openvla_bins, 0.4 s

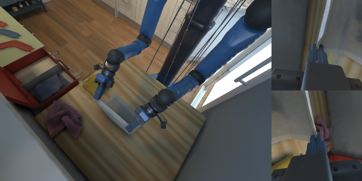R -198 34 622, -45 88 17, -31 3 -95, 3. L -29 177 570, -71 66 24, 30 -3 95, 4. Base. Camera 1483, 12 -46 -88

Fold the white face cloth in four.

132 126 132 130 128 128 8 130 128 132 132 130 129 8 128 128 128
